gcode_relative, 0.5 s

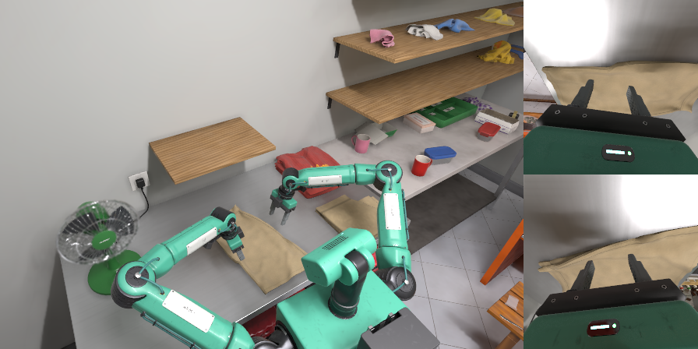R 588 -115 944, 3 24 -97, -97 -21 -8, 64. L 504 117 945, 1 -25 -97, 100 -4 2, 63. Base. Camera -277 445 1974, 69 -38 -61, -48 -88 1

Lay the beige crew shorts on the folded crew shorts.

T1 G91 G1 X-19.1 Y8.2 Z-9.0 A0.9 B4.8 C-6.4 S64.3
T2 G91 G1 X16.1 Y2.2 Z-9.8 A-1.3 B1.2 C5.9 S63.1
